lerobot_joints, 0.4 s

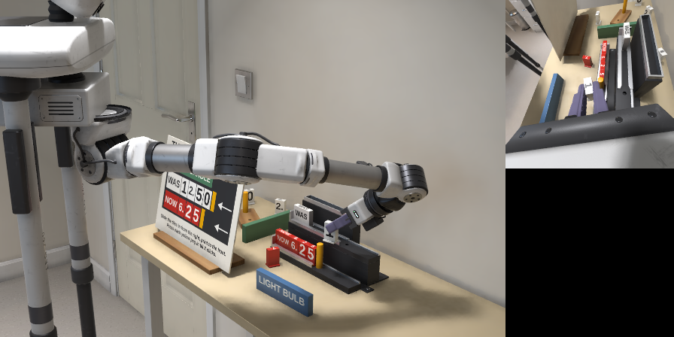R joints 34 100 -114 56 -27 109 -126, 757 -5 144, -65 45 -62, 57 82 -1, 13. Torso joints 674. Base. Camera 617 -1460 753, -3 95 -31, 100 3 0
{"j1.pos": 34.3, "j2.pos": 100.1, "j3.pos": -114.1, "j4.pos": 55.7, "j5.pos": -27.0, "j6.pos": 109.5, "j7.pos": -126.0, "grip.pos": 12, "t1.pos": 673.9, "forward.pos": 0.0, "left.pos": 0.0, "turn_left.pos": 0.0}

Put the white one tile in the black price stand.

{"j1.pos": 30.4, "j2.pos": 97.6, "j3.pos": -115.1, "j4.pos": 47.5, "j5.pos": -21.7, "j6.pos": 102.9, "j7.pos": -117.3, "grip.pos": 0, "t1.pos": 673.0, "forward.pos": -0.1, "left.pos": 0.1, "turn_left.pos": 0.0}
